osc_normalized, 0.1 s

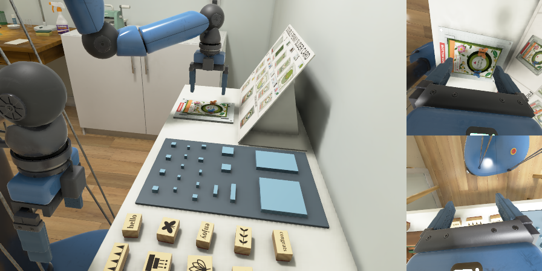R 230 -216 869, -8 0 -100, 0 100 0, 94. L 442 374 878, 0 0 -100, 100 -8 0, 94. Base. Camera 461 -508 1226, -3 86 -52, 100 6 4

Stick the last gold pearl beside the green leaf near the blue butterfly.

[0.000, 0.000, 0.000, 0.000, 0.000, 0.000, -1.00, -0.014, 0.002, 0.037, 0.007, -0.018, 0.000, -1.00, 0.000, 0.000, 0.000]
